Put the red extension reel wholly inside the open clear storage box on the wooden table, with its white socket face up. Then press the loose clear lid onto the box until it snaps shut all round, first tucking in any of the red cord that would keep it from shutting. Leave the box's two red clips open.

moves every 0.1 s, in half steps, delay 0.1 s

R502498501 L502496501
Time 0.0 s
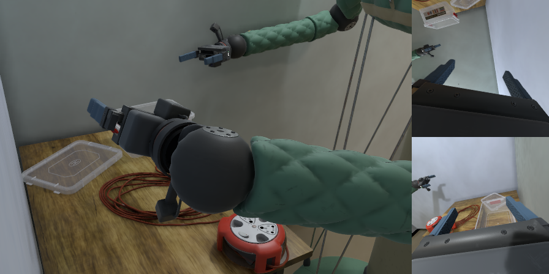C526 R494579555432507427428512569110e645552644 L477556379446510584422457455110e633563339

R501498496490508492500
R501498490475520479500
R504500476462528469500
R507502460452534461500
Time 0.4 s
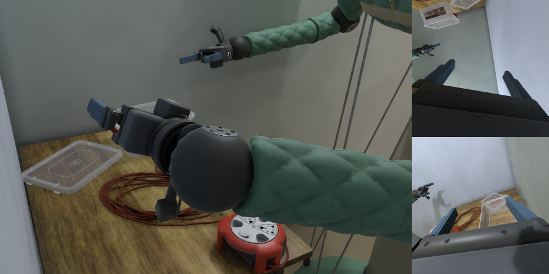C526 R494579552424506435440533573110e648554641 L477556379446510584422457455110e633563339

R511506442447538455500
R512510424442542452500
R515512410437544448500
R519516403435544443500e510578394 L502498501
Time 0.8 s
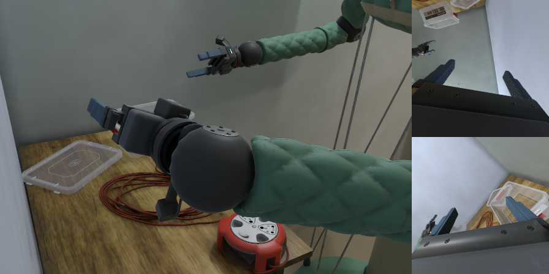C526 R496582537411512457481577561110e651565629 L477556379446510584422457455110e632563339

R522520402433544440500
R521524404434542438500e503578364
R521528410438542438495e484566377
R521532410440544434500e455554399
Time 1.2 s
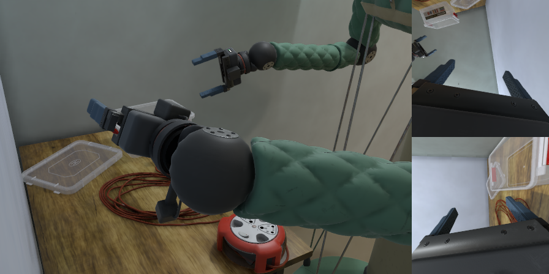C526 R500587516411537474534593515110e653581601 L478556378446510584422457455110e633563339

R521538418446544434490e441546411
R521544423451544431500e454548377
R524550421456544429492
R524556420461544426500
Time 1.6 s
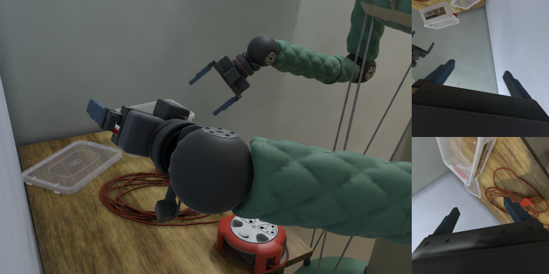C526 R504597498431570481571561466092e645591575 L477556379446510584422457455110e632563339

R525560424471542427490
R525564430481538429500
R522566438491534432489
R519564443500530441500
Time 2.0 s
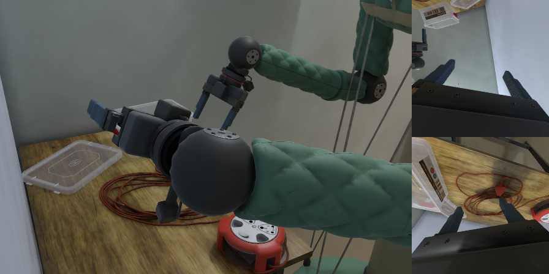C526 R509611482469593483577515438071e638594540 L477556378446510584422457455110e633563339

R518562445505524453493e445494412
R514552452504512474500e464496455
R507536466e482498484
R506524477e487500502
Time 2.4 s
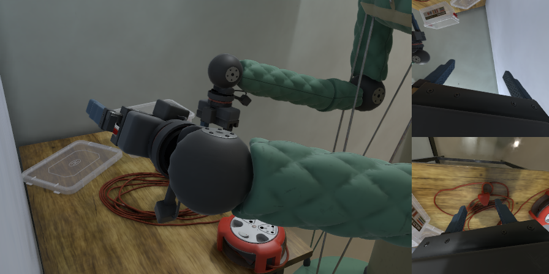C526 R511622472488599488571500430064e632593528 L477556379446510584422457455110e633563339

R504512489e484502510
R501504496e485502506
R500500500500500500497
R500498500500500500497
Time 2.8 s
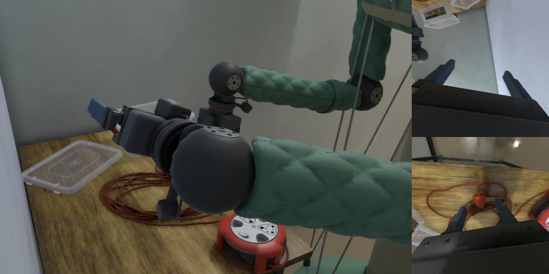C526 R512624470488599488571500430061e630594530 L477556379446510584422457455110e633563339

hold
hold
hold
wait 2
R503496505
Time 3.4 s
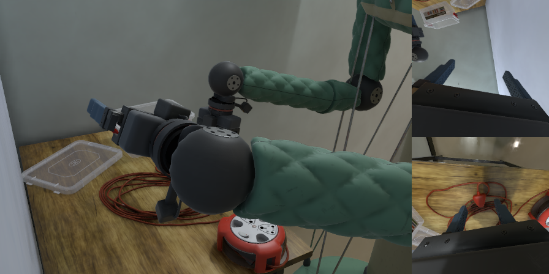C526 R512624470488599488571500430061e630594530 L477556379446510584422457455110e633563339

hold
hold
R500506500503500497500
R498518499509500492500
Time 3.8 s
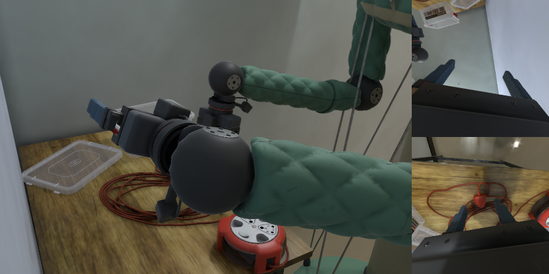C526 R512625470489599489571500430061e630594530 L477556379446510584422457455110e633563339

R495530496513500485500
R493538496516500484500
R495538496513500487500
R498534499506500494500
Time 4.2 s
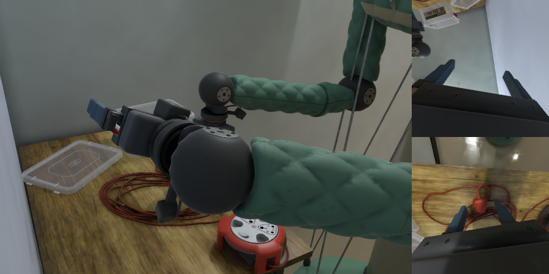C526 R510633469499600499571500430061e622593527 L477556379446510584422457455110e633563339

R502526501503500499500
R503520503
R501510503500500500500
hold
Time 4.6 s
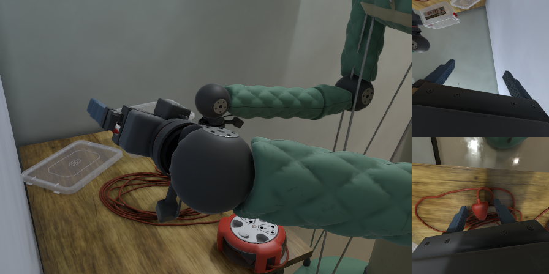C526 R510638469500600500571500430061e622593527 L478556379446510584422457455110e633563339

R500498500
R502498501500500500464
hold
hold
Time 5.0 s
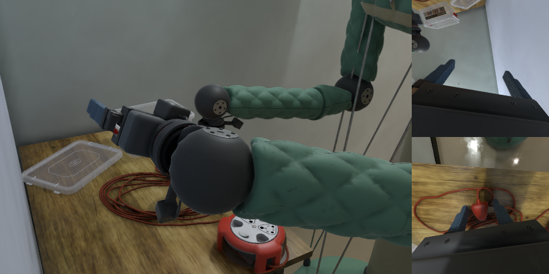C526 R510638469500600500571500430037e622593527 L477556379446510584422457455110e633563339

hold
hold
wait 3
R501486503
R501472503
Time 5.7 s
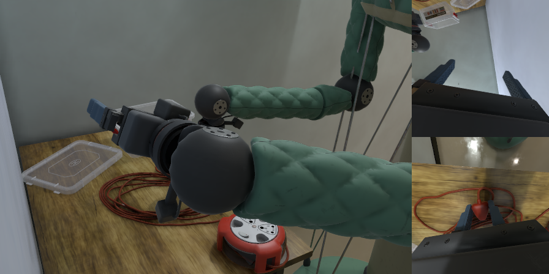C526 R510638469500600500571500430036e622593527 L477556379446510584422457455110e633563339

R498454506499498502500
R494442511499494504500
R486432525498484512500
R479430537499476516500
